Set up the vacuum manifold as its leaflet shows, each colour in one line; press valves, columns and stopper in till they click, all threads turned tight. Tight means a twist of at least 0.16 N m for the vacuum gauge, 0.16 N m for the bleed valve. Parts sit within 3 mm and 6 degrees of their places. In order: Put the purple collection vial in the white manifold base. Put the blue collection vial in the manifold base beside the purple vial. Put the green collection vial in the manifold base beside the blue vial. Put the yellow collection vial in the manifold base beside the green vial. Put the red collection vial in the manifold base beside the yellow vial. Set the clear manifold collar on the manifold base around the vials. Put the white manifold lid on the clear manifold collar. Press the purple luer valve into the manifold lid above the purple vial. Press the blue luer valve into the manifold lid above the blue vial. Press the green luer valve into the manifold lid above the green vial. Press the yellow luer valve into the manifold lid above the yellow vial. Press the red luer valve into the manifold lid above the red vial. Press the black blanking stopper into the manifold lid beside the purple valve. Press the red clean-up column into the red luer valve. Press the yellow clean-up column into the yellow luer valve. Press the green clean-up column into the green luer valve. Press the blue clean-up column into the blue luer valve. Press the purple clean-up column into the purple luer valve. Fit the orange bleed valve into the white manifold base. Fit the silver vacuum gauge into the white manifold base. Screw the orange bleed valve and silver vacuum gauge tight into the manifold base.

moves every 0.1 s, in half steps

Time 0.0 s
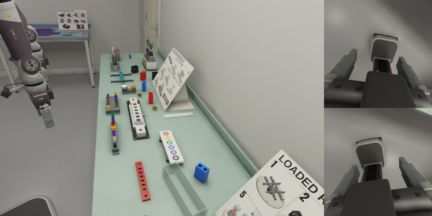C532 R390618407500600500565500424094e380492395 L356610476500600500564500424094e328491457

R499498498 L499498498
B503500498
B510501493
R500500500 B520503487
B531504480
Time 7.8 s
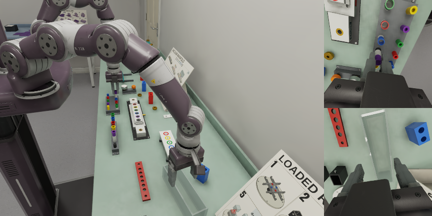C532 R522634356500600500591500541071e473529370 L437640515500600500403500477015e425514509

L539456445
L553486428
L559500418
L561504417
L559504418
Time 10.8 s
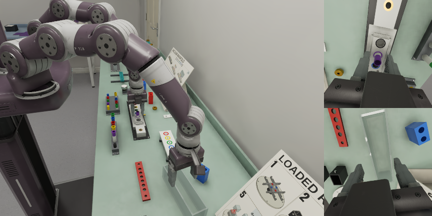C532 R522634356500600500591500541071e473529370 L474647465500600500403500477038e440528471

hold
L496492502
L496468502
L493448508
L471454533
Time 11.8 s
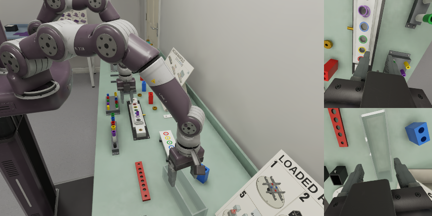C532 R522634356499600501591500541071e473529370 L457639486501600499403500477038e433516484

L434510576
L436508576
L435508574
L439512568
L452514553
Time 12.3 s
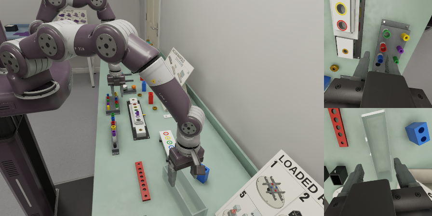C532 R522634356500600501591500541071e473529370 L440642504500600499403500477038e428515500

L469512534
L481508517
hold
hold
hold
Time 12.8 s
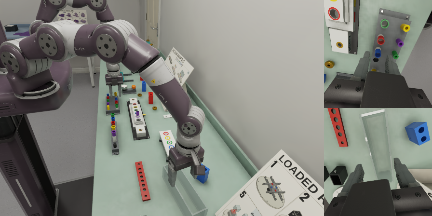C532 R522634356500600500591500541071e473529370 L438643507500600500403500477038e426517503

L497518499
L498534501
L496534502500502500500
L496528502
L498516501500500500500
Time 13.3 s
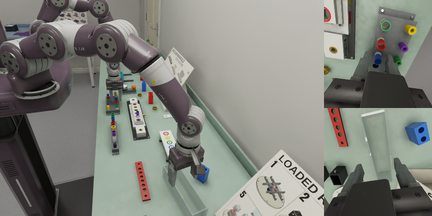C532 R522634356500600500591500541071e473529370 L438651507500600500403500478038e427524504

hold
hold
L498498501500500500474
hold
hold
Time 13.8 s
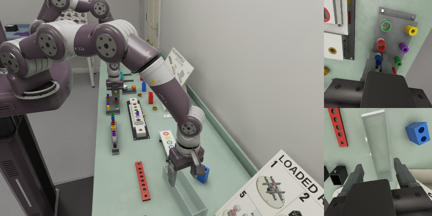C532 R522634356500600500591500541071e473529370 L438651507500600500403499477015e428524504

hold
L496494502
L496468502500500500496
L499442498
L507424490500500500500
L519422478
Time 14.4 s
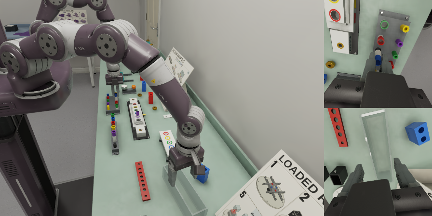C532 R522634356500600500591500541071e473529370 L439640506500600500403500477015e426514502

L540448458
L558480440
L568498432
L571506428
L571508428
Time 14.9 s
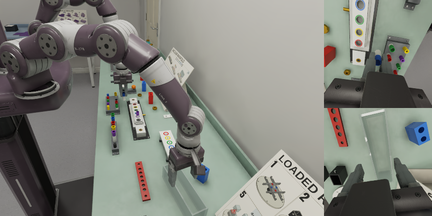C532 R522634356500600500591500541071e473529370 L454634491499600501403499478015e430511489

L567506430
L563510432
L559514438
L545520453
L527522472
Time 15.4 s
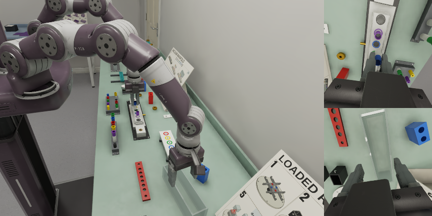C532 R522634355500600500591500541071e473529370 L471638475499600500403499478015e436520478

L510514489
L503504497
L497500499
hold
hold
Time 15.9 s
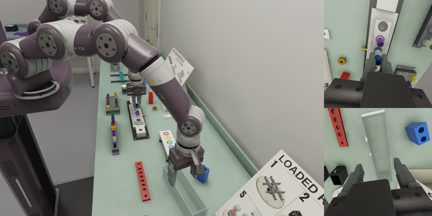C532 R522634356500600500591500541071e473529370 L473640473500600500403500478015e437522477

L498504501
L498510501
L498516501
L496520502
L496522502
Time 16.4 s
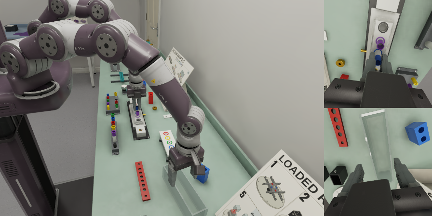C532 R522634356500600500591500541071e473529370 L472644473499600500403499478015e438525476

L498520501
L498512501
hold
hold
L496498502500500500523
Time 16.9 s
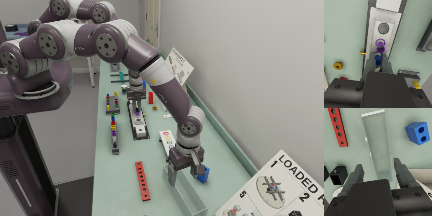C532 R522634356500600500591500541071e473529370 L473647473500600500403500478015e439528476

hold
hold
hold
L498494501
L498470501
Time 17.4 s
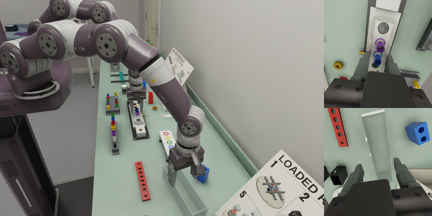C532 R522634356500600500591500541071e473529370 L472646473499600500403499478038e439527476

L491448504
L460458523
L430480539
L416500547
L412510549
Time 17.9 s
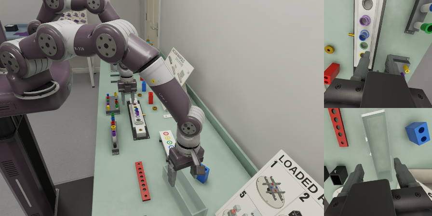C532 R522634356500600501591500541071e473529370 L458639481500600500403500478038e433517481

L412514549
L419514544
L438516533
L460514523
L481508511
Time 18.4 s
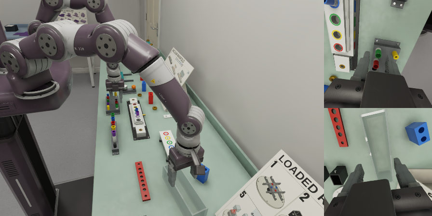C532 R522634356500600500591500541071e473529370 L442643490500600500403500478038e430517488

L493502503
hold
hold
Re502502499 L498516501e496518500
Re504502498 L498532501e496534500
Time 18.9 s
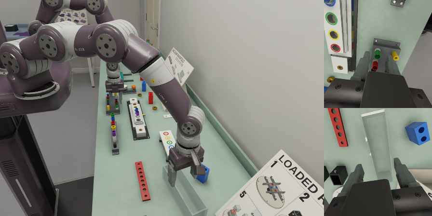C532 R522634356500600501591500541071e473529370 L442646490499600500403499478038e430519489

Re504502498 L498532501e497534499
Re504502498 L498526501e497528499
L498516501
hold
hold
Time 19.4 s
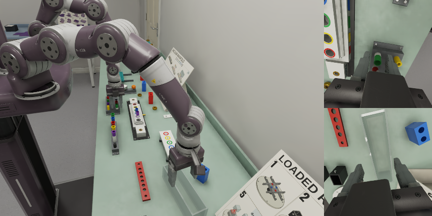C532 R522634356500600500591500541071e473529370 L442651490500600500403499478038e429525489

L498498501499500498474
hold
hold
L496500502500500500500
L496494502
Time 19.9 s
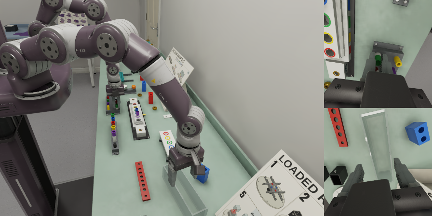C532 R522634356500600500591500541071e473529370 L442651490500600500403500478015e429525489

L498472501500500500496
L503448501
L523444494
L548450485
L571470477
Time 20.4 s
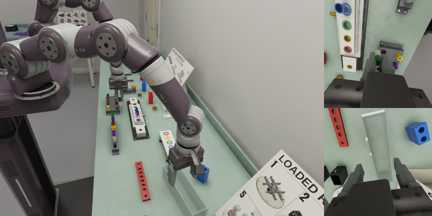C532 R522634356500600500591500541071e473529370 L449639487500600500403500478015e426515487

L582490473
L584500473
L577500476
L558504482
L536506488
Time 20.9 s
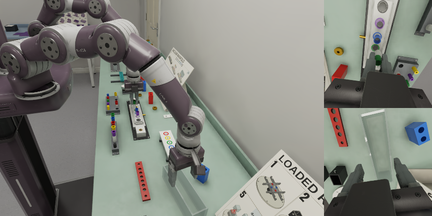C532 R522634356500600500591500541071e473529370 L469639481499600500403499478015e433521482

L515504495
hold
L498500501
hold
hold
L496504502
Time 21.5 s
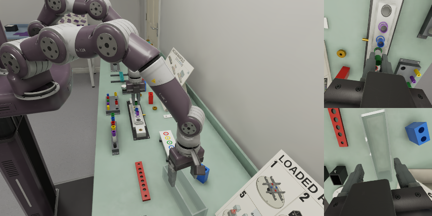C532 R522634356500600500591500541071e473529370 L471640481500600500403500478015e434523482

L496510502
L498516501
L498520501
L498522501
L496520502
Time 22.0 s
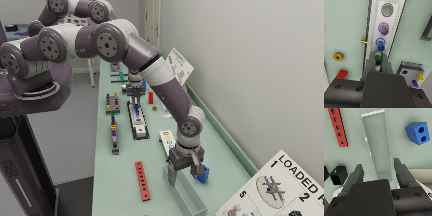C532 R522634356500600500591500541071e473529370 L471646481500600500403500478015e436527482

L496510502
hold
L498500501
hold
L498500501500498500523
hold
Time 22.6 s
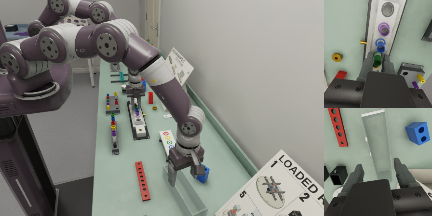C532 R522634356500600500591500541071e473529370 L471647481500600500403500477037e436528482

hold
hold
L498492501
L496468502
L491446509
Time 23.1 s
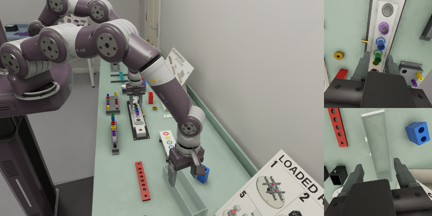C532 R522634356499600500591500541071e473529370 L471642481500600500403500477038e435526482

L469454534
L447476562
L437496575
L435506578
L435508578
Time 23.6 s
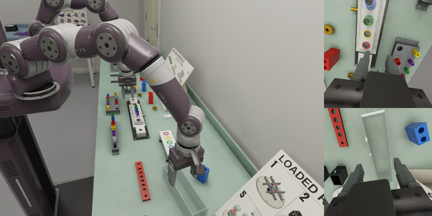C532 R522634356499600500591500541071e473529370 L456639498500600499403500477038e429517492

L435508578
L435508578
L434510576
L436510576
L440512571
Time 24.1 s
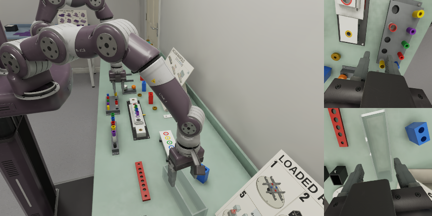C532 R522634356500600501591500541071e473529370 L439641518500600499403500477038e422516508

L453512557
L466512537
L482508519
hold
hold
